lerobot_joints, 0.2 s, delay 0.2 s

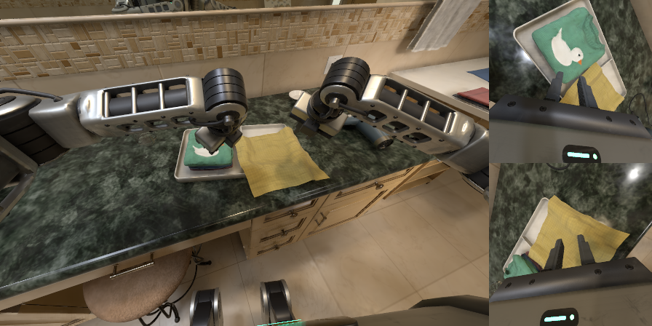R joints 63 49 -58 118 -130 96 96, 490 -218 134, 51 -8 -86, -57 -78 -26, 27. L joints 84 15 -84 105 -126 102 131, 469 22 135, 51 13 -85, 65 -71 28, 29. Torso joints 317. Base. Head -6 48. Camera 118 -8 433, 67 -7 -74, -10 -99 0
{"right_j1.pos": 63.2, "right_j2.pos": 49.2, "right_j3.pos": -58.3, "right_j4.pos": 118.2, "right_j5.pos": -130.0, "right_j6.pos": 95.9, "right_j7.pos": 96.4, "right_grip.pos": 25, "left_j1.pos": 83.8, "left_j2.pos": 15.3, "left_j3.pos": -84.1, "left_j4.pos": 105.4, "left_j5.pos": -126.2, "left_j6.pos": 102.0, "left_j7.pos": 131.0, "left_grip.pos": 26, "t1.pos": 316.8, "forward.pos": 0.0, "left.pos": 0.0, "turn_left.pos": 0.0, "pan.pos": -5.9, "tilt.pos": 47.9}

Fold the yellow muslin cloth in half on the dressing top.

{"right_j1.pos": 59.3, "right_j2.pos": 61.4, "right_j3.pos": -58.8, "right_j4.pos": 124.8, "right_j5.pos": -127.8, "right_j6.pos": 86.4, "right_j7.pos": 79.7, "right_grip.pos": 25, "left_j1.pos": 85.8, "left_j2.pos": 8.0, "left_j3.pos": -89.7, "left_j4.pos": 104.5, "left_j5.pos": -124.8, "left_j6.pos": 100.5, "left_j7.pos": 124.8, "left_grip.pos": 26, "t1.pos": 321.2, "forward.pos": 0.0, "left.pos": 0.1, "turn_left.pos": 0.0, "pan.pos": -5.9, "tilt.pos": 47.9}
